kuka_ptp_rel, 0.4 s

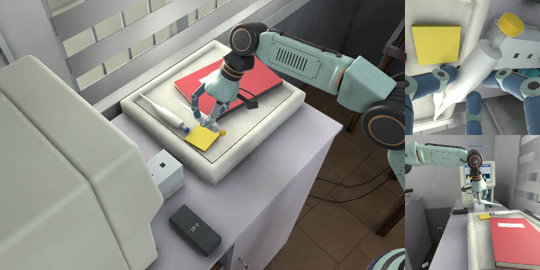R joints -3 33 57 24 74 -76, 640 134 175, 18 41 -89, 23 87 44, 26, tips 0 -27 147, 15 10 144, -14 10 144. Torso joints 304. Camera 195 601 911, 43 -45 -78, -72 -69 0

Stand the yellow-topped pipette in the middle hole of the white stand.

PTP_REL {A1 0.83, A2 -0.33, A3 0.69, A4 8.36, A5 0.44, A6 11.60}
GRIP(11.3)
SET_thumb({thumb_x 0.0, thumb_y 0.8, thumb_z -1.3})
